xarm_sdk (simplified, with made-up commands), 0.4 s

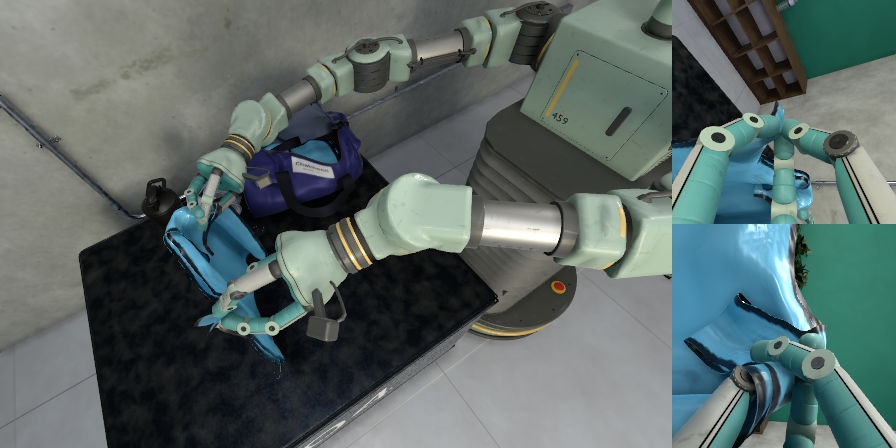R 856 -213 391, 81 57 -11, 38 -39 84, 29, tips 0 16 136, 0 -21 136, 30 4 127. L 839 15 474, 94 -20 -27, 29 8 95, 0, tips 0 5 147, 11 -6 147, -6 -3 147. Camera 766 204 834, -22 -50 -83, -85 52 -9
right.set_servo_cartesian([856.3, -212.8, 391.4, 97.2, -32.2, 121.5])
right.set_gripper_position(171)
right.move_thumb(0.0, 16.4, 136.4)
right.move_index(-0.3, -20.5, 136.4)
right.move_middle(29.7, 4.2, 127.5)
left.set_servo_cartesian([839.4, 14.6, 474.4, 105.9, 7.9, 80.2])
left.set_gripper_position(1)
left.move_thumb(0.0, 4.9, 147.1)
left.move_index(10.9, -6.4, 146.8)
left.move_middle(-5.7, -3.3, 147.3)

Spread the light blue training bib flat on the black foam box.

right.set_servo_cartesian([856.3, -212.8, 391.5, 97.2, -32.2, 121.5])
right.set_gripper_position(278)
right.move_thumb(0.0, 26.0, 126.8)
right.move_index(-30.3, -17.2, 114.4)
right.move_middle(28.3, -15.8, 119.7)
left.set_servo_cartesian([839.2, 14.5, 474.6, 105.9, 7.9, 80.2])
left.set_gripper_position(122)
left.move_thumb(0.0, -15.9, 133.8)
left.move_index(-14.7, 7.9, 128.5)
left.move_middle(19.2, 11.2, 126.6)
